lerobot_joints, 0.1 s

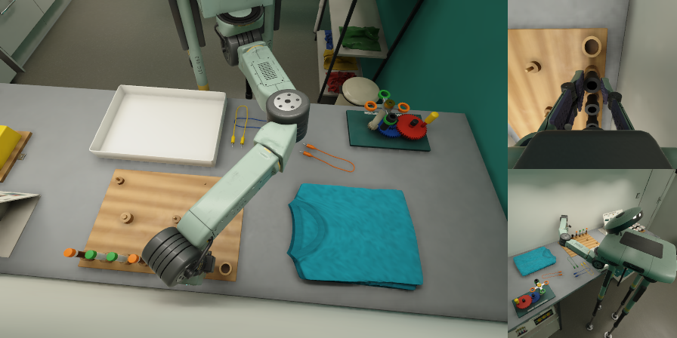R joints -5 100 92 65 80 93 55, 795 -293 78, 0 0 -100, 91 -42 0, 28. Torso joints 619. Base. Camera 875 -183 720, -42 14 -90, 33 95 0
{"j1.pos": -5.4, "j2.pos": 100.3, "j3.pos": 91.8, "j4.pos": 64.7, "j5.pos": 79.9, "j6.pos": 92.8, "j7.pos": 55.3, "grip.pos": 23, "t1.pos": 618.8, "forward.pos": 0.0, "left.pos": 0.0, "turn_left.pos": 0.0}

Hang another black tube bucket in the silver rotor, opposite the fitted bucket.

{"j1.pos": -5.3, "j2.pos": 101.0, "j3.pos": 91.4, "j4.pos": 64.3, "j5.pos": 79.4, "j6.pos": 93.5, "j7.pos": 55.5, "grip.pos": 0, "t1.pos": 618.8, "forward.pos": 0.1, "left.pos": 0.1, "turn_left.pos": 0.0}
